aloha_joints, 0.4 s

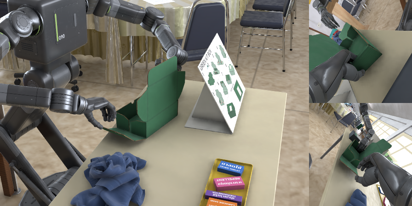R joints 30 75 -47 113 123 -42 -83, 372 -223 118, 24 31 -92, 7 94 33, 23, tips 15 27 125, 21 65 125, 4 66 126, -13 67 121, -28 68 109. L joints 60 48 -81 92 105 -49 -82, 443 141 26, 22 -10 -97, 25 97 -5, 5, tips 15 -38 123, 21 -58 125, 4 -58 124, -13 -56 122, -28 -60 109. Torso joints 314. Base. Camera 1129 -1319 869, -40 79 -46, 89 45 0
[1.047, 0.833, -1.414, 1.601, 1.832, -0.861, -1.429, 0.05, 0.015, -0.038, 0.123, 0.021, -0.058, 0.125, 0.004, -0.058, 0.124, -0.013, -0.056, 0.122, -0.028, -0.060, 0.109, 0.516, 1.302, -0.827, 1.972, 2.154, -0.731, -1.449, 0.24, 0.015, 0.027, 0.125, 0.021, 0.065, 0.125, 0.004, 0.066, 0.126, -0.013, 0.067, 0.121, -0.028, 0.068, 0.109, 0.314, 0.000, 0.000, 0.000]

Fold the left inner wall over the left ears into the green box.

[1.066, 0.832, -1.441, 1.631, 1.776, -0.845, -1.307, 0.00, 0.015, -0.039, 0.123, 0.021, -0.057, 0.124, 0.004, -0.058, 0.125, -0.013, -0.056, 0.121, -0.028, -0.060, 0.109, 0.516, 1.302, -0.827, 1.972, 2.155, -0.731, -1.449, 0.24, 0.014, 0.028, 0.125, 0.021, 0.065, 0.125, 0.004, 0.066, 0.126, -0.013, 0.067, 0.121, -0.028, 0.069, 0.109, 0.314, 0.000, 0.000, 0.000]
